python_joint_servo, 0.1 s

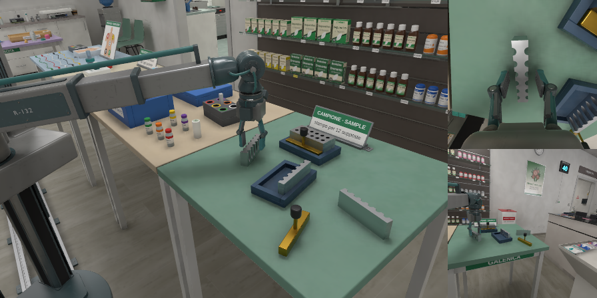R joints -31 95 130 163 0 -95 122, 694 384 905, 0 0 -100, 100 -2 0, 48. Torso joints 583. Base. Camera 991 -391 1340, -40 78 -48, 91 41 -7
arm.servo_j([-0.537, 1.649, 0.130, 0.163, 0.001, -1.652, 2.131])
arm.gripper.move(0.048)
torso.move(0.583)
base.move(0.000, 0.000, 0.000)

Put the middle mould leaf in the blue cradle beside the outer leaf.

arm.gripper.move(0.008)
